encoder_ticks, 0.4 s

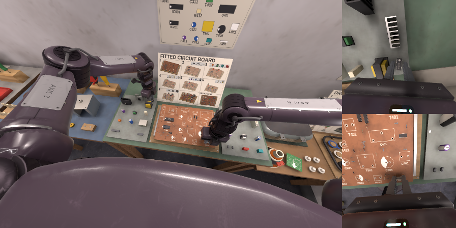R joints 92 44 -115 126 -70 -12 -11, 335 -152 54, -1 0 -100, 1 -100 0, 14. L joints 90 25 -120 63 -62 13 28, 588 219 18, 0 0 -100, 98 -22 0, 23. Torso joints 749. Base. Camera 124 10 633, 51 8 -86, 15 -99 0
3097,2544,742,3479,1254,1912,1924,14,3068,2331,682,2761,1339,2196,2371,23,749,0,0,2048

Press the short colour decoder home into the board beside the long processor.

3102,2535,718,3467,1276,1910,1918,14,3072,2329,682,2759,1334,2200,2369,23,745,0,0,2048
